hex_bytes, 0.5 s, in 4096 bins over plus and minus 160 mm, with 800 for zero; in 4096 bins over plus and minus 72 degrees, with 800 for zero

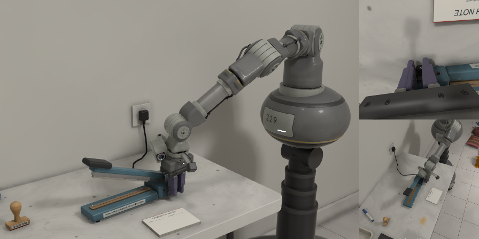R -13 673 1403, -3 99 15, -77 8 -64, 18. Camera 706, 0 30 95, 100 0 0

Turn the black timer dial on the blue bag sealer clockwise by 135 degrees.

7F27DB8145AA80D84EFFF
